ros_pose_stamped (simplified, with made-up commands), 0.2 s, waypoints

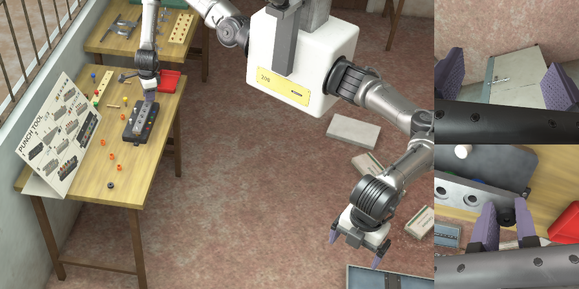R 180 -543 74, 0 0 -100, -53 -85 0, 22. L 578 511 437, 0 0 -100, 0 100 0, 94. Base. Camera 1327 685 1428, -57 -44 -70, -62 78 2
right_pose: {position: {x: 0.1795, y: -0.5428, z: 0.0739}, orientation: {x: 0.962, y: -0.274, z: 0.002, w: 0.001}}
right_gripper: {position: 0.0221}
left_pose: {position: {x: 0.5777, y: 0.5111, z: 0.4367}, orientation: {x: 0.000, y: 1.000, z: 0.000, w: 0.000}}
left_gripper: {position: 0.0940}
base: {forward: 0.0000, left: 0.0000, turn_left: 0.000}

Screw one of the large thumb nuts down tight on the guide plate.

right_pose: {position: {x: 0.1778, y: -0.5419, z: 0.0739}, orientation: {x: 0.871, y: -0.491, z: 0.002, w: 0.001}}
right_gripper: {position: 0.0002}
left_pose: {position: {x: 0.5771, y: 0.5110, z: 0.4361}, orientation: {x: 0.000, y: 1.000, z: 0.000, w: 0.000}}
base: {forward: -0.0001, left: 0.0000, turn_left: 0.000}
